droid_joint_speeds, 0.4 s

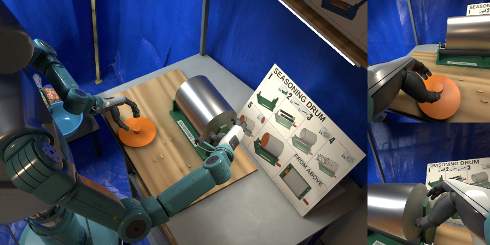R joints 33 25 -12 75 79 -44 -1, 622 -199 155, 19 78 -60, 97 -4 26, 70, tips 15 5 124, 21 89 126, 4 89 125. L joints 36 29 -82 124 -15 -88 128, 388 34 77, 32 -50 -81, -85 -53 -1, 50, tips 15 -15 124, 21 -79 125, 4 -79 125. Torso joints 348. Base. Camera 101 -798 1234, 31 51 -80, 86 -50 1

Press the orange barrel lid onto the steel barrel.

[0.00, 0.00, 0.00, 0.00, 0.00, 0.00, 0.00, 0.27, 0.000, 0.000, 0.000, 0.000, 0.000, 0.000, 0.000, 0.000, 0.000, -0.01, -0.02, -0.01, -0.06, -0.02, 0.03, 0.01, 0.49, 0.000, 0.000, 0.000, 0.000, 0.003, 0.000, 0.000, 0.000, 0.000, 0.000, 0.000, 0.000, 0.000]
